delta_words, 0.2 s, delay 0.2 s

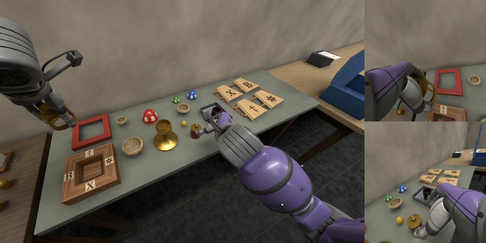R 87 383 319, -47 77 44, 68 0 73, 47, tips 15 4 125, 15 89 126, 7 43 74, -10 40 66. L -322 272 252, 0 100 0, 86 0 -51, 50, tips 15 -15 124, 22 -79 126, 4 -81 125, -13 -73 122. Base. Head -10 49. Camera 1293, 0 75 66, 100 0 0

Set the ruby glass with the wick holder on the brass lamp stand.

R left 2 down 7 near 2 tipaway 0 close 1t500500500i500499500m500500500r500500499 L right 0 close 15t502464490i499522495m501513498r500501500 B500500500
